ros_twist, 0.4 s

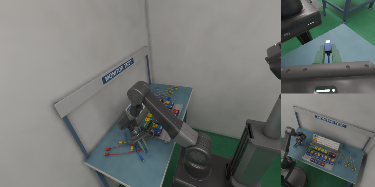R 389 23 107, -72 46 -52, 53 85 2, 17. Base. Camera 67 501 920, 44 -73 -52, -89 -45 -13

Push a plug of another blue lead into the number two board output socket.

twist: {linear: {x: 0.012, y: -0.011, z: 0.289}, angular: {x: 0.30, y: -0.61, z: -0.13}}
gripper: {position: 0.000}
cmd_vel: {linear: {x: 0.000, y: 0.000}, angular: {z: 0.000}}
